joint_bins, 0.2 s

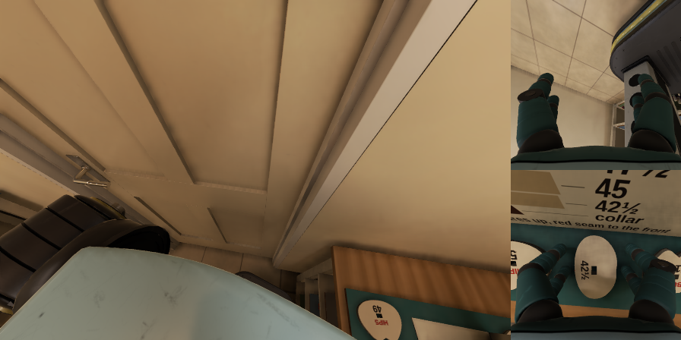R joints 26 104 -83 74 135 -57 -71, 171 -638 883, -10 22 -97, 93 36 -2, 79, tips 19 -48 131, 19 47 131, -19 47 131, -19 -47 131. L joints -7 20 -83 23 -83 21 -61, -78 288 504, -42 -12 -90, 62 -76 -19, 112, tips 19 66 131, 19 -66 131, -19 -66 131, -19 66 131. Torso joints 783. Base. Head 25 53. Camera 118 29 1474, 54 25 -80, 42 -91 0

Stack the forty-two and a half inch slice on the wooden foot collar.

128 127 128 126 128 128 128 180 128 128 128 128 128 128 128 128 128 128 128 128 128 129 127 129 127 128 131 255 128 128 128 128 128 128 128 128 128 128 128 128 128 128 128 128 128 128
